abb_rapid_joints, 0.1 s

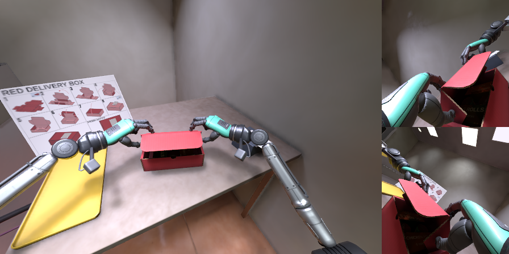R joints 22 29 -5 113 78 -49 -37, 559 -122 952, 46 52 -72, 48 53 70, 44, tips 15 17 124, 24 76 126, 6 76 125, -10 40 66, -22 39 59. L joints 42 50 -36 107 99 -27 -40, 569 79 950, 40 -57 -72, -42 59 -69, 45, tips 15 -17 124, 24 -77 126, 7 -77 126, -10 -40 66, -22 -39 59. Torso joints 207. Base. Head -10 26. Camera 166 -16 1272, 80 -16 -58, -17 -98 3
T_ROB_R: MoveAbsJ [22.0,29.3,-4.6,113.2,77.7,-48.8,-36.7], vmax, fine, tool0;
T_ROB_R: g_MoveTo 44.0;
T_ROB_R: Set_thumb [15.2,17.0,124.4];
T_ROB_R: Set_index [23.6,75.8,125.8];
T_ROB_R: Set_middle [6.5,76.0,124.8];
T_ROB_R: Set_ring [-9.6,40.0,65.5];
T_ROB_R: Set_little [-21.6,39.1,59.1];
T_ROB_L: MoveAbsJ [42.1,50.3,-36.3,107.4,99.5,-27.3,-39.6], vmax, fine, tool0;
T_ROB_L: g_MoveTo 44.8;
T_ROB_L: Set_thumb [14.9,-16.8,124.1];
T_ROB_L: Set_index [23.8,-76.7,125.6];
T_ROB_L: Set_middle [6.8,-76.6,125.8];
T_ROB_L: Set_ring [-9.8,-40.2,66.0];
T_ROB_L: Set_little [-21.6,-39.3,59.3];
Set_torso [207.1];
Set_base [0.0,0.0,0.0];
Set_head [-10.2,25.7];

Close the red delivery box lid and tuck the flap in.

T_ROB_R: MoveAbsJ [22.3,30.0,-3.6,113.3,78.7,-49.6,-36.5], vmax, fine, tool0;
T_ROB_R: g_MoveTo 41.4;
T_ROB_R: Set_thumb [15.4,19.5,124.3];
T_ROB_R: Set_index [23.6,75.0,125.9];
T_ROB_R: Set_middle [6.3,76.6,124.9];
T_ROB_R: Set_ring [-9.6,40.1,65.7];
T_ROB_R: Set_little [-21.5,39.1,59.1];
T_ROB_L: MoveAbsJ [42.1,50.2,-36.4,107.4,99.4,-27.3,-39.6], vmax, fine, tool0;
T_ROB_L: g_MoveTo 41.7;
T_ROB_L: Set_thumb [15.3,-18.8,123.8];
T_ROB_L: Set_index [24.0,-73.6,125.3];
T_ROB_L: Set_middle [6.7,-77.3,125.8];
T_ROB_L: Set_ring [-9.9,-40.3,65.8];
T_ROB_L: Set_little [-21.1,-39.0,59.3];
Set_base [0.1,-0.1,0.0];
Set_head [-10.0,25.8];
